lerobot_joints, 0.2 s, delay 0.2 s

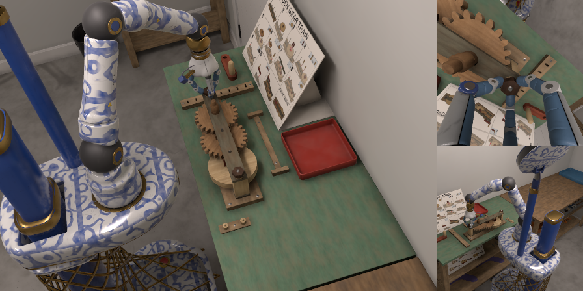R joints -52 23 -17 109 8 50 -64, 397 266 968, 0 0 -100, -9 100 0, 26, tips 0 -21 146, 19 10 145, -18 11 145. Torso joints 544. Base. Camera 268 -951 2092, 7 66 -75, 96 -25 -13
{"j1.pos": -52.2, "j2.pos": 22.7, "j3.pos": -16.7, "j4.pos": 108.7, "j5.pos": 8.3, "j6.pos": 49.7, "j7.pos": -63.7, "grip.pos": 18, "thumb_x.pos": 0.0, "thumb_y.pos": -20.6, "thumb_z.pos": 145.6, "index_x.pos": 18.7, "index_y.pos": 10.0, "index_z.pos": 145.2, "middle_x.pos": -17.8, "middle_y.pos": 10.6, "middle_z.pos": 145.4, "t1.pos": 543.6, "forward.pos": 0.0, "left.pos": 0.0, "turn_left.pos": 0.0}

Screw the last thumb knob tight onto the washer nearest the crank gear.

{"j1.pos": -60.8, "j2.pos": 24.0, "j3.pos": -27.5, "j4.pos": 108.5, "j5.pos": 14.0, "j6.pos": 50.9, "j7.pos": -14.6, "grip.pos": 8, "thumb_x.pos": 0.0, "thumb_y.pos": -6.6, "thumb_z.pos": 138.6, "index_x.pos": 0.7, "index_y.pos": 1.0, "index_z.pos": 135.2, "middle_x.pos": -0.8, "middle_y.pos": 0.6, "middle_z.pos": 135.4, "t1.pos": 543.1, "forward.pos": 0.0, "left.pos": 0.0, "turn_left.pos": 0.0}
